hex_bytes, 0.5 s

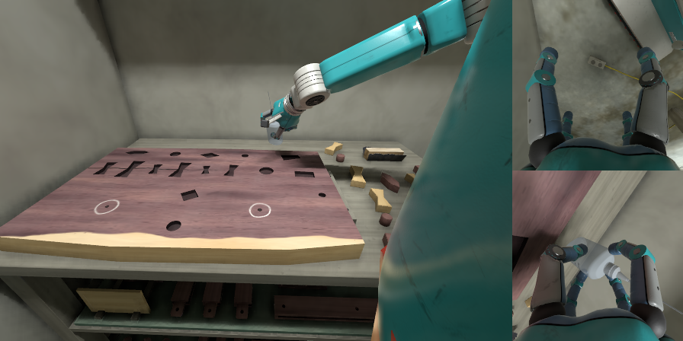R 58 210 638, -29 65 70, 15 -69 71, 38, tips 0 -28 123, 29 0 123, 0 23 122, -30 0 122. L -206 662 -406, 0 100 0, 62 0 79, 126, tips 0 73 123, 73 0 123, 0 -73 123, -73 0 123. Base. Head -52 30. Camera 1126, 0 50 86, 100 0 0

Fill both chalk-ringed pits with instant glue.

8E96EF71E78292D3A8D1C800800800800800800800800800800800800800800800800800800000800800800800800800800800800800800800800800800800800
